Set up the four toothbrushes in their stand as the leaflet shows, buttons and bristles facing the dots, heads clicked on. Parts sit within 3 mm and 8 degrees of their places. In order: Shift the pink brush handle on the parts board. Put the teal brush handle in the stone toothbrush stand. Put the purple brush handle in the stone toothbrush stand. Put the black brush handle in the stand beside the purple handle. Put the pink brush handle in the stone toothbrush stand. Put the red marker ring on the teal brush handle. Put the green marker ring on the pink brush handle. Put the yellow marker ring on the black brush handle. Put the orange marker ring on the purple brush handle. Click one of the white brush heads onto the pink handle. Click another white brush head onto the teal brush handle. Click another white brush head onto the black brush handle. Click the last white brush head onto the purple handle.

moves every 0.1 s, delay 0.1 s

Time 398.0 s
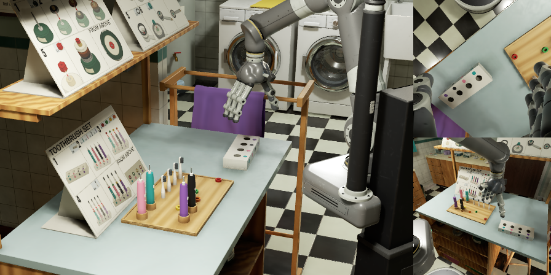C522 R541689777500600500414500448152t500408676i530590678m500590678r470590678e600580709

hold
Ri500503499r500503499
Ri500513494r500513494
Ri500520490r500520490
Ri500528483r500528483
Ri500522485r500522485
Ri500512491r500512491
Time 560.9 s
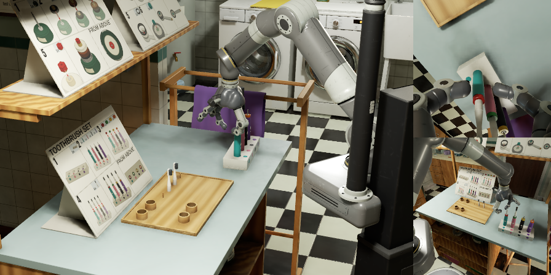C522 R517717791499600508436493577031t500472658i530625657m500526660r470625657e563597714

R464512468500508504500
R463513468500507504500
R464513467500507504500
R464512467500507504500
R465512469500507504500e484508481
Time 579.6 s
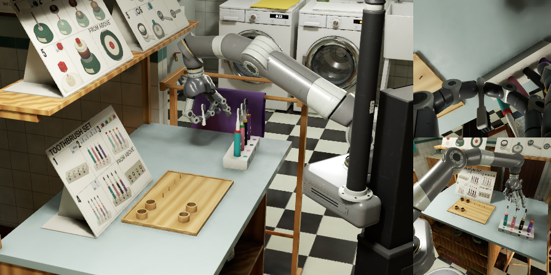C522 R501710814516599503576486563006t500482658i530595676m500512660r470595676e543630730

R528490541
R533492539
R537493535500499500500
R541495529
R545497524
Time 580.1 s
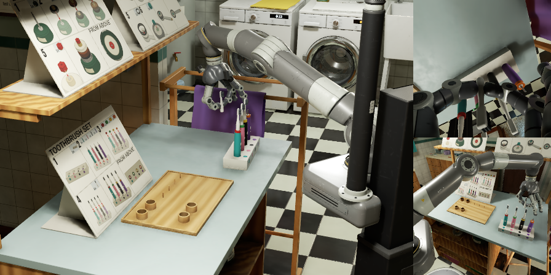C522 R520705835515599504575486565006t500482658i530595676m500512660r470595676e553632743

R546498518500499500500e512487503
R544499513e511486499
R534501507e508488498
R522501503
R510500500
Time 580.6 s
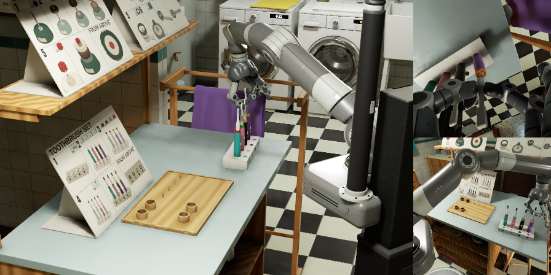C522 R540706841515599503574486566006t500482658i530595676m500512660r470595676e558625744

R503500500
hold
hold
R499501500499500502500
R498501501497500504500
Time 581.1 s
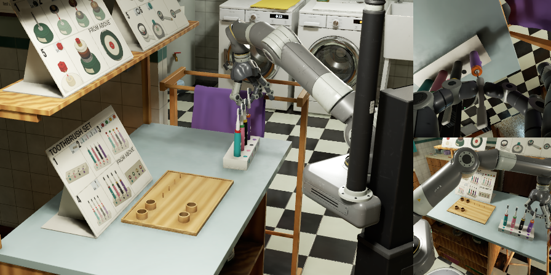C522 R541706841514599503574487566006t500482658i530595676m500512660r470595676e559625745

R499502501497500504500
R500505501498499503500
R499506500
R500507500
hold
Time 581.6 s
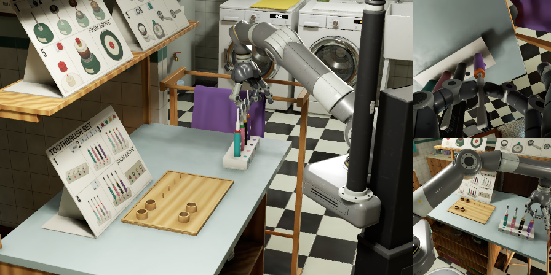C522 R540709841510600500574493567006t500482658i530595676m500512660r470595676e560626747

R500501500
hold
hold
R500505500
R500510500
R500512500
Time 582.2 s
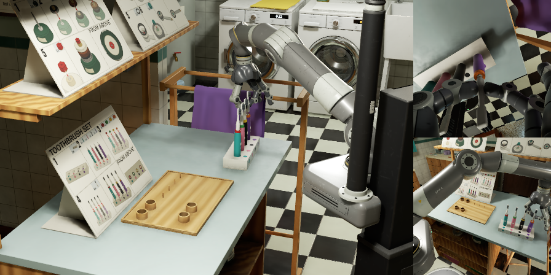C522 R540710841510600500574493567006t500482658i530595676m500512660r470595676e560627747

R500512500
R500512500
R500513500499500500500
hold
hold
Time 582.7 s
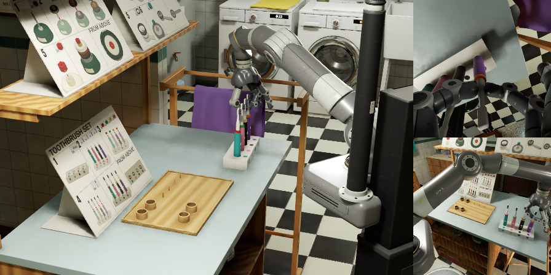C522 R540713841509600500574493567006t500483657i530595676m500512659r470595676e560628748

R500505499
R500502500
R500498500
R501495500
hold
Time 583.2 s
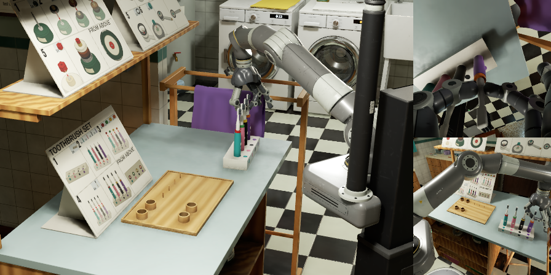C522 R540712841510600499574493567006t500482658i530595676m500512660r470595676e560627747

hold
R500499500
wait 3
R500501500
R500502500
R500502500
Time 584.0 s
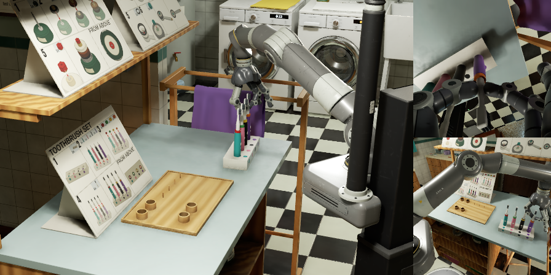C522 R540712841510600500574493567006t500482658i530595676m500512660r470595676e560627747

hold
hold
hold
Rt500504498m500493496
Rt500500501m500499500
Rt500498500m500501500
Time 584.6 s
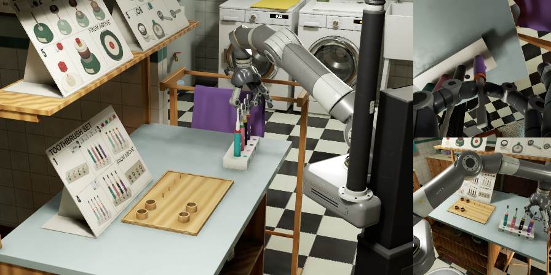C522 R540712841510600500574493567007t500482658i530595676m500512660r470595676e560628748

Rt500497500m500503500
Rt500496499m500504499
Rt500493499i500508496m500510499r500508496
Rt500492500i500517491m500512500r500516491
Rt500494500i500519489m500509500r500517490
Ri500516489r500516490
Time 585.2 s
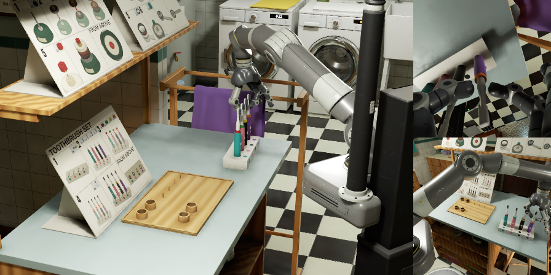C522 R540712841510600500574493567026t500474658i530606671m500523660r470606670e560627748

Ri500512491r500512491
Ri500510492r500510492
Ri500507494r500508494
hold
hold
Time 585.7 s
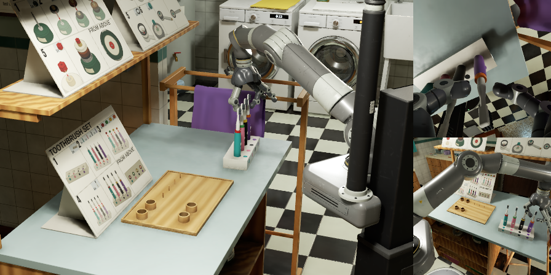C522 R540712841510600500574493567031t500471658i530623658m500526660r470625657e560627748

R496495506t500493500i500501499m500507500
R492487511
R494473511
R497460506
R503453498
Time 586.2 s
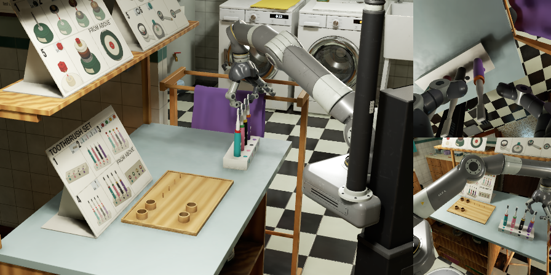C522 R538703845510600500574493567044t500465657i530624657m500532660r470625657e563630752

R508455491
R507466489
R504478491
R500490496
R500498499
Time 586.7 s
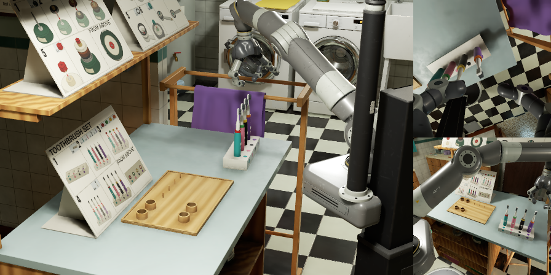C522 R540684841509600500574493567045t500464658i530624657m500533660r470625657e565622748

hold
hold
hold
hold
hold
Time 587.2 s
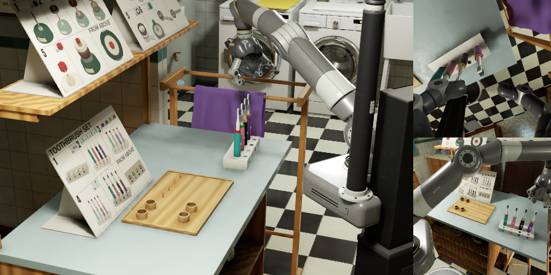C522 R540684841510600500574493567045t500464658i530624657m500533660r470625657e565622748

hold
hold
hold
hold
hold
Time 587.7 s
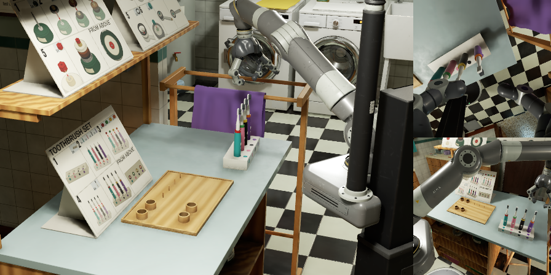C522 R540684841510600500574493567045t500464658i530624657m500533660r470625657e565622748

done
